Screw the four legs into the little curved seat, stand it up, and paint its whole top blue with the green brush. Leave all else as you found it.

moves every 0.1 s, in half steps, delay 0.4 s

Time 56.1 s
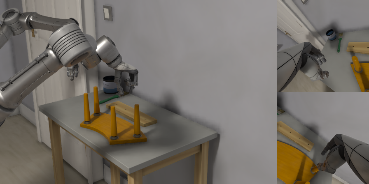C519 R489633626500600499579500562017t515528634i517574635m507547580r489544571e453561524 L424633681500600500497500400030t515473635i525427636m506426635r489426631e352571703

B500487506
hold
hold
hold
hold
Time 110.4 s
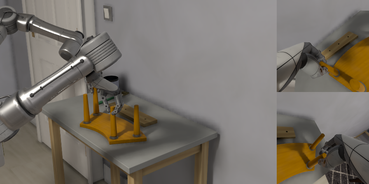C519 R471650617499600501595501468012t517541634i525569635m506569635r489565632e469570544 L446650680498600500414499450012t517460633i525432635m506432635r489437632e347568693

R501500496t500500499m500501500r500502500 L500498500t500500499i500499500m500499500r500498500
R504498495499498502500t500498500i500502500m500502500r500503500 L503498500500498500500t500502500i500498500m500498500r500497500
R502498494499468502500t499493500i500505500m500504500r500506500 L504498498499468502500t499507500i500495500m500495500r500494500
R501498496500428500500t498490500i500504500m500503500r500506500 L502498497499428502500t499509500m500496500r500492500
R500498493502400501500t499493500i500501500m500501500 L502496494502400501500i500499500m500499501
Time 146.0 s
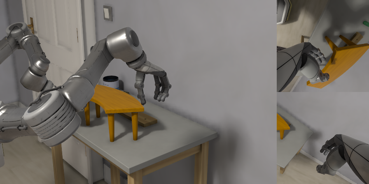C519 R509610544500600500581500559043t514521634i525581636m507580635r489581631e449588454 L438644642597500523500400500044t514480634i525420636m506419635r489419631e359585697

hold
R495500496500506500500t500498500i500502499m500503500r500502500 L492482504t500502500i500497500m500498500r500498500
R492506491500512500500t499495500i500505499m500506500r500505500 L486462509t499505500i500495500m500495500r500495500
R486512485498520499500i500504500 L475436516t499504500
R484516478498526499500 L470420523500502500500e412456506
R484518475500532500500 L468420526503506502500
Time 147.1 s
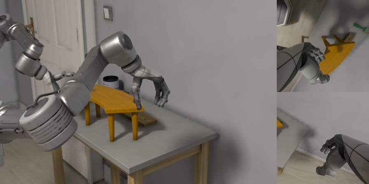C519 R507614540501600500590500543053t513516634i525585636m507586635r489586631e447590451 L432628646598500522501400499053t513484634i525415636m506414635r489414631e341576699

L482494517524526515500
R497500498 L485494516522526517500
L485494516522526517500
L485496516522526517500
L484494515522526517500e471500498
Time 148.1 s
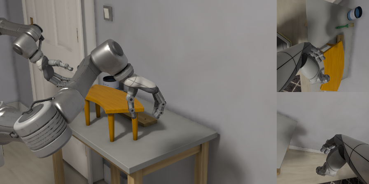C519 R504619534500600500598500519053t513516634i525585636m507586635r489586631e445592449 L423622654595526486519410460053t513484634i525415636m506414635r489414631e316576701

L486494512522526517500
L486494512522526517500
L488494513522526517500
L488494513524526515500
L488494513524526515500
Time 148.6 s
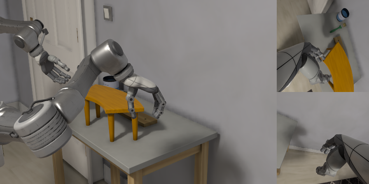C519 R504619534500600500598499519053t513516634i525585636m507586635r489586631e445592449 L420621658584546470519425437053t513484634i525415636m506414635r489414631e312577701

L486494512524526518500
L486494512522524517500e505488494
L489494512522524517500
L489494512522526517500
L489494512522526517500
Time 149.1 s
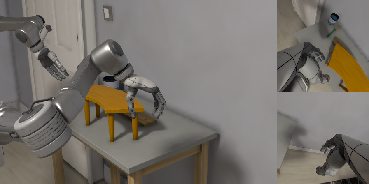C519 R504619534500600500598499519053t513516634i525585636m507586635r489586631e445592449 L416621660569563464513441421053t513484634i525415636m506414635r489414631e311577700

L487496510524526515500
L487494510524526515500
L487494510522526517500
L487494510522524517500
L488496509522524517500
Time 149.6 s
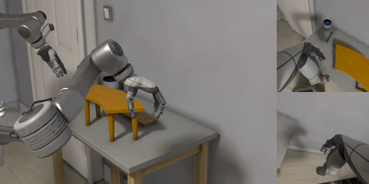C519 R504619534500600500598499519053t513516634i525585636m507586635r489586631e445592449 L413620664550579465501459409053t513484634i525415636m506414635r489414631e313574699

L488496509522526517500
L487496508522526517500
L486496509522526517500
L487496508522526517500
L488498509522526517500e509486492
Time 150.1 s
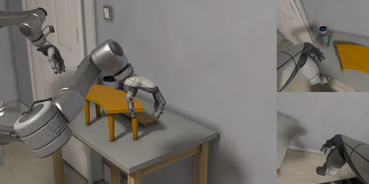C519 R504619534500600500598499519053t513516634i525585636m507586635r489586631e445592449 L409620667530592473484477404053t513484634i525415636m506414635r489414631e315573699

L488498509524524515500
L487496508522522514500
L488498506516518512500
L492498504511514508500
hold
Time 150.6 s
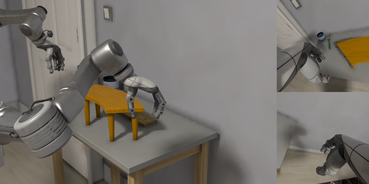C519 R504619534500600500598499519053t513516634i525585636m507586635r489586631e445592449 L406620669510599487464492407053t513484634i525415636m506414635r489414631e317570698

L497498500503502502500
hold
hold
hold
hold
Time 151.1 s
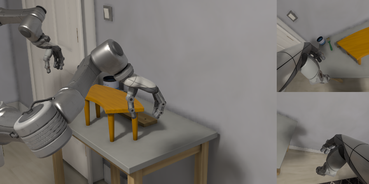C519 R504619534500600500598500519053t513516634i525585636m507586635r489586631e445592449 L404619671500600499452500413053t513484634i525415636m506414635r489414631e318569697

B504500500
B514500500
B528500500
B541500500
B550501499
B552501499
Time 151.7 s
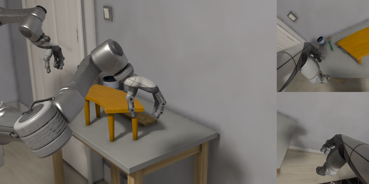C519 R504619534501600500598499519053t513516634i525585636m507586635r489586631e445592449 L404619672500600500452500412053t513484634i525415636m506414635r489414631e318569697

L496498499 B548500500
B539500500
B526500500
hold
hold
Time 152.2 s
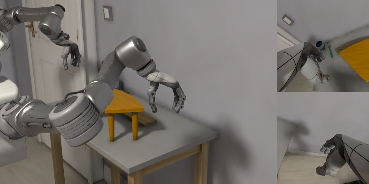C519 R523620548500600500598500519053t513516634i525585636m507586635r489586631e461592461 L423620686499600500452499413053t513484634i525415636m506414635r489414631e335569709

R492494497
hold
hold
hold
hold
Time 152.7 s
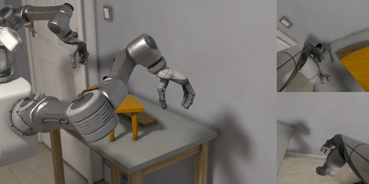C519 R529619553501600500598499519053t513516634i525585636m507586635r489586631e470592467 L429619690500600500452500413053t513484634i525415636m506414635r489414631e344569716

hold
Li500499500
Lt499504501i500495501m500498501r500502500
L499500502t498512501i500486501m501491501r499517494
Lt497520500i500482501m501482501r499536475
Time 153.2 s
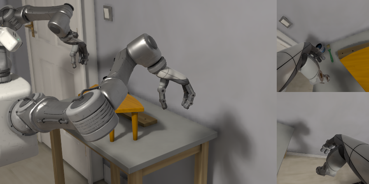C519 R530619553500600500598500519053t513516634i525585636m507586635r489586631e470592468 L430619690500600500452500413053t513484634i525415636m506414635r489414631e344569716

Lt497520498i500484499m501478499r500536454
Lt498514498i501488498m500483499r502522455
Lr501506470
hold
Lr500499495
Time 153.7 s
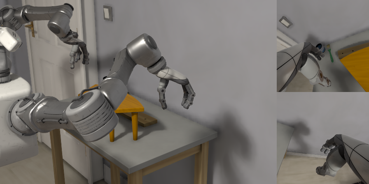C519 R530619553500600500598500519053t513516634i525585636m507586635r489586631e470592468 L430619690500600500452500413092t510503634i525395637m507396636r488451602e344569716

L499500502500498500500t501495501i500502501m500502500
L504506511500492500500t501492501i500505501m500506500r500500499
L511512521501486498500t502490501i500508500m500509500
L521520536500476497500t502490500i500507499m500510500
L527526548500470497500t502490500i500505499m500510500
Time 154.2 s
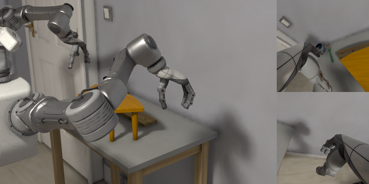C519 R530619553500600500598500519053t513516634i525585636m507586635r489586631e470592468 L430619690500600500452500412104t509510633i526388635m507387635r489456572e344569716

L530530556501464496500t502491500i500505499m500510500
L532532557502462497500t502490500i500508500m500510500
L532532557502462497500t501492500i500510500m500510500
L534532558502462497500t500497500i500510500m500505500
L532532557501462496500t500498500i500504500m500504500e548510499
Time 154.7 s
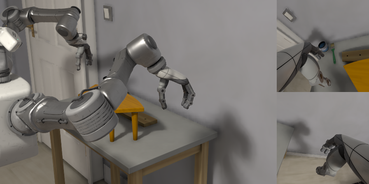C519 R530619553501600500598499519053t513516634i525585636m507586635r489586631e470592468 L435624699501600500469500405077t511494634i526400636m507402635r489457572e349570717

L532532560501462496500t500502500i500499500m500501500
L532530557502462497500t500491499i500504500m500506499r500500499
L532532557502462497500t500499500i500502500m500501500r501500500
L532532557504462495500t500494500i500503500m500503500
L532532560504462495500t500503500m500498500
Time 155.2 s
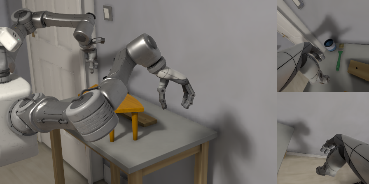C519 R530619553501600500598499519053t513516634i525585636m507586635r489586631e470592468 L445633715504600501506501400058t513486634i526411636m507413636r489457572e363574717

R497498500 L534532558502462494500r499500500
L533532555501462496500
L532532557501462496500t500501500
L534530558502462497500
L532532557504462495500
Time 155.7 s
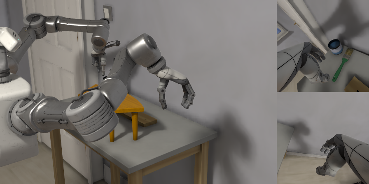C519 R530619553501600500598499519053t513516634i525585636m507586635r489586631e470592467 L453641729505600504536502407051t513482634i526415636m507415635r490457571e374578717

L532536554504464495500
L528542549502470497500
L525548539502478497500
L518546526502488497500
L509538514501494498500
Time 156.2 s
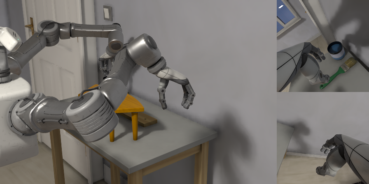C519 R530619553501600500598499519053t513516634i525585636m507586635r489586631e470592467 L463651745506600506568501426054t513484634i526415636m507414635r489457571e392589714

L502520507
L500506500
hold
hold
L500514503
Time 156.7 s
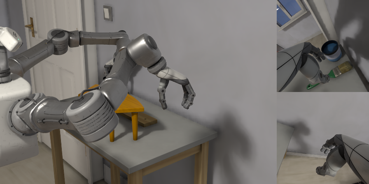C519 R530619553500600500598499519053t513516634i525585636m507586635r489586631e470592467 L468661751506600508576500435054t513484634i526415636m507414635r489457571e401598712

L504534505501502498500
L505556506
L507566508500502497500
L505566506
L502558504
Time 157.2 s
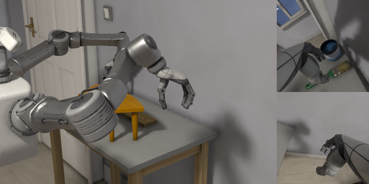C519 R530619553500600500598499519053t513516634i525585636m507586635r489586631e470592467 L468663751506599508576500435054t513484634i526415636m507414635r489457571e401598712

L499544502
L497530500
L498518499500502500500
L498510499
hold
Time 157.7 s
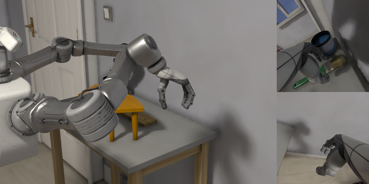C519 R530619553500600500598500519053t513516634i525585636m507586635r489586631e470592467 L470679753507599508575500434054t513484634i526415636m507414635r489457571e404607713

L497504500
Lm500501501
hold
Lt500498500i500502500
L500500500t501495500i500505500m500504501
L500498500i500506500
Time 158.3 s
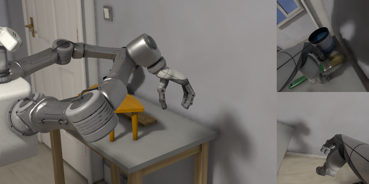C519 R530619553500600500598499519053t513516634i525585636m507586635r489586631e470592467 L470682753507599508575500433054t513484634i526415636m507414634r489457571e404610713

Lt501496500i500506499m500505500
Lt501496500i500506500m500505500
Li500505500m500505500
Lt500497500i500504500m500505500
Lt501497500m500505500
Lt500501500i500501500m500505500
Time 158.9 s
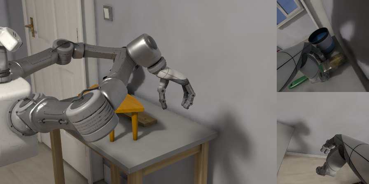C519 R530619553500600500598500519053t513516634i525585636m507586635r489586631e470592468 L470682753507599508575500433043t514479634i526422635m507418635r489457571e405610712

Lm500505500
Lm500505500
Lt500499500m499500500
Lt502482497i499508498m500506498r500500499
L497496500t504465490i498516495m499514494r500500497
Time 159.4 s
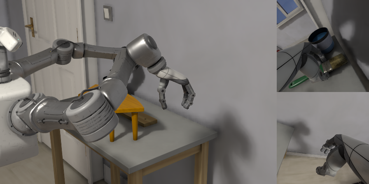C519 R530619553500600500598500519053t513516634i525585636m507586635r489586631e470592467 L470682753507599508575500433036t514478634i526425636m507425635r489457571e404610712

L496492499t505456482i497522492m499520491
L496482499t505458483m499520491r500500497
L492470497t505458483i497524492m499522491r500500497
L488458493t504458483r500500497
L484450491t504458483r500499497
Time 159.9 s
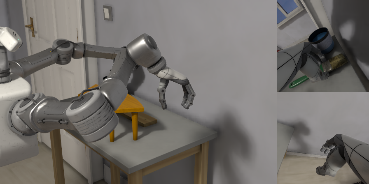C519 R530619553500600500598500519053t513516634i525585636m507586635r489586631e470592467 L470682753507599508575500433032t514475634i526427635m506427635r489457569e404610712

L486454492t504457482r500499497
L489466494t504457482r500499497
L492482497t504457482r500499497
Lt504457482
Lt504457482r500499498
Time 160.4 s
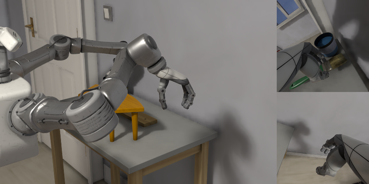C519 R530619553500600500598499519053t513516634i525585636m507586635r489586631e470592467 L468672751508599508574500433031t514475634i525427635m505428635r489456564e401603714

Lt504457482r500498499
Lt504457482
Lt503457482
L497488500t503457482
L497470500t503457482
L496452502500502503500t503457482
L494440505501508506500t503457482
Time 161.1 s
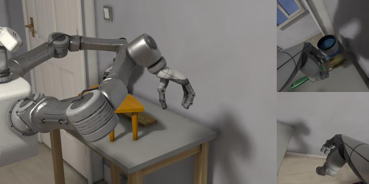C519 R530619553500600500598500519053t513516634i525585636m507586635r489586631e470592467 L468670751507599508575500433031t514474634i525427635m505428635r489453560e400602714

L494444511502516511500t503457482
L492458517502522517500t503457482
L493474520501528521500t502457482
L491482521502530524500t502457482
L491484521502532524500t502457482
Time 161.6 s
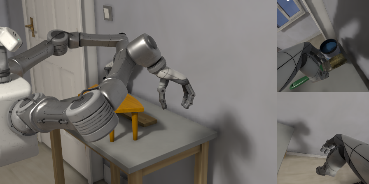C519 R530619553500600500598500519053t513516634i525585636m507586635r489586631e470592467 L467661751506600508573501432031t514474634i525427635m505428635r489453560e399597713

L491484521502532524500t502457482
L490484523502532524500t502457482
L491484521503530522500t502457482
L491484521503530522500t502457482
L490484520502532524500t501457482
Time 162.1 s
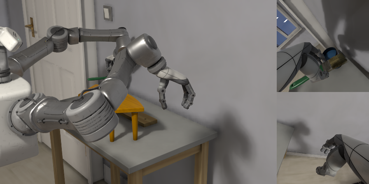C519 R530619553500600500598500519053t513516634i525585636m507586635r489586631e470592467 L465654757488599510550515415031t514474634i525427635m505428635r489453560e400593711

L490484520502532524500t501457482
L489484522503532522500t501457482
L490484520503530522500t501457482
L490484520502530524500t501457482
L490486520502532524500t501457482
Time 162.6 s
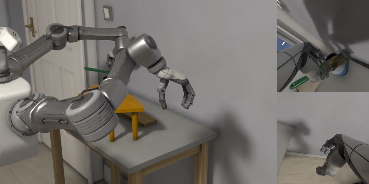C519 R530619553500600500598500519053t513516634i525585636m507586635r489586631e470592467 L463650762472595517524524406031t514474634i525427635m505428635r489453560e399590710

L490486520502532524500t501457482
L487486520503532522500t500457482
L488484519503532522500t500457482
L488486519500532523500t500457482
L488486519500530523500t500457482
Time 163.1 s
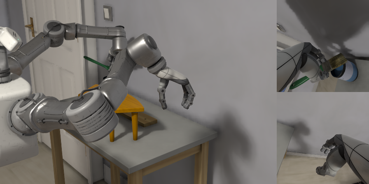C519 R530619553500600500598500519053t513516634i525585636m507586635r489586631e470592467 L461646768459587528491527404031t514474634i525427635m505428635r489453560e396587711

L489486522502530524500t500457482
L487484520503532522500t500457482
L488484519502532524500t500457482
L488486519502532524500t499457482
L488488519502530524500t499457482
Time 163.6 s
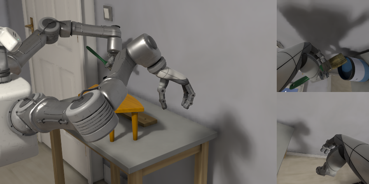C519 R530619553500600500598500519053t513516634i525585636m507586635r489586631e470592467 L458643773451576542460523412031t514474634i525427635m505428635r489453560e390583713

L488488519503530522500t499457482
L492500511506526522500t499457482
L497522500509520522500t499457482
L504546491511514518500t499457482
L511562486510508513500t499457482
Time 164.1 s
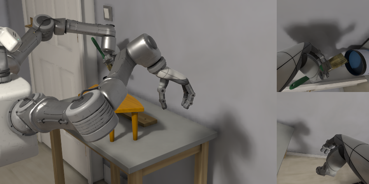C519 R530619553500600500598500519053t513516634i525585636m507586635r489586631e470592467 L456639779450564558433513427031t514474634i525427635m505428635r489453560e383580715

L509566484510502507500t498458482
L507564488505500504500t498458482
L503546492t498458482m501521490
L498526496t498458482
L497510498t498458482
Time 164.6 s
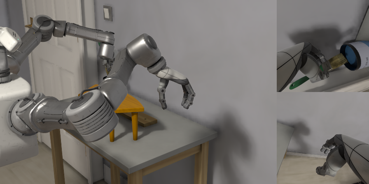C519 R530619553500600500598500519053t513516634i525585636m507586635r489586631e470592467 L456646780450551570420505440031t514474634i525427635m505428635r489453560e384582715

L498502499t498457482m498520491
Lt498457482
Lt498457482
Lt498457482
L496484502t498457482
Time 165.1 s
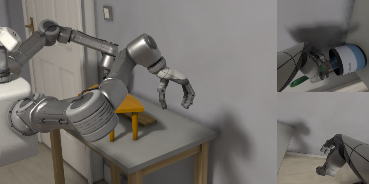C519 R530619553500600500598499519053t513516634i525585636m507586635r489586631e470592467 L457656778449548571420505440031t514475634i526428635m508428635r489453560e388587715

L495462504t498457482
L492438507498500499500t498457482
L488422509494500495500t498457482
L484412515487500490500t498457482
L480404523481500485500t498457482
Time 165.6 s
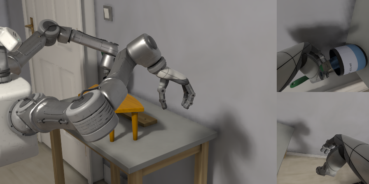C519 R530619553500600500598500519053t513516634i525585636m507586635r489586631e470592467 L457655778449548571420505440031t514475634i526428635m507428635r489453560e388586715

L481406518476500482500t498457482
L486414505475502481500t498457482
L497436475479504484500t498457482
L509462442486506492500t498457482e487476490
L521484413492506497500t498457482
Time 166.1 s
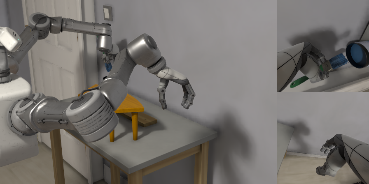C519 R530619553500600500598500519053t513516634i525585636m507586635r489586631e470592467 L455634782453559566421504439031t514475634i526428635m507428635r489453560e378578716

L527494398497508498500t498457482
L529500392497508498500t498457482
L529502392497508500500t498457482
L529502392497508500500t498457482
L529502389496508499500t498457482
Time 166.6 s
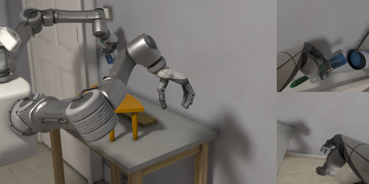C519 R530619553500600500598500519053t513516634i525585636m507586635r489586631e470592467 L457624769462572559418504442031t514475634i526428635m507428635r489453560e370572715

L529502389496508499500t498457482
L528502391496508499500t497457482e540480470
L528500393497508498500t497457482
L529500392497508498500t497457482
L529500392497510500500t497457482
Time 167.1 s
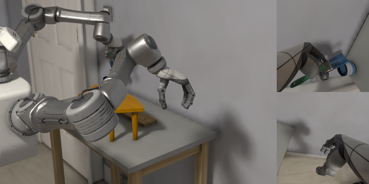C519 R530619553500600500598500519053t513516634i525585636m507586635r489586631e470592468 L466624738468573560414503450031t514475634i526428635m507428635r489453560e377566708

L529502392497510500500t497457482
L527502392496508499500t497457482
L528500391497508498500t497457482
L527500392497508498500t497457482
L529500392496510499500t497457482e553490447
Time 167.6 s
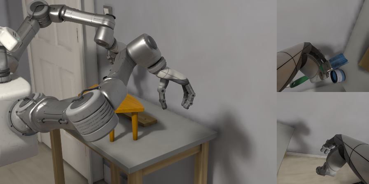C519 R530619553500600500598500519053t513516634i525585636m507586635r489586631e470592467 L474625713473575561410503456031t514475634i526428635m507428635r489453560e385562702

L528502393497510500500t497457482
L529500392498510499500t497457482
L528502393497508498500t497457482
L528502393496508499500t497457482
L528500393496508499500t497457482
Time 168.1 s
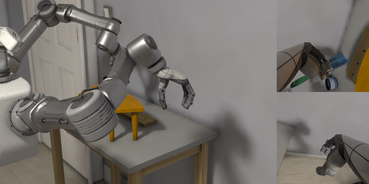C519 R530619553500600500598500519053t513516634i525585636m507586635r489586631e470592468 L482626685478577561407503463031t514475634i526428635m507428635r489453560e397559690

L527500392497510498500t497457482
L528500391497510498500t497457482
L528500393497510498500t497457482
L527504398497508498500t497457482
L524506405498508499500t497457482
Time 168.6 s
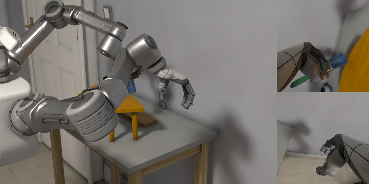C519 R530619553500600500598500519053t513516634i525585636m507586635r489586631e470592468 L491626654484578560404503471031t514475634i526428635m507428635r489453560e412558671

L518512426498506499500t497457482
L509518454498504499500t497457482
L502526484t497457482
L495530506498498499500t497457482
L488526529498492499500t497457482
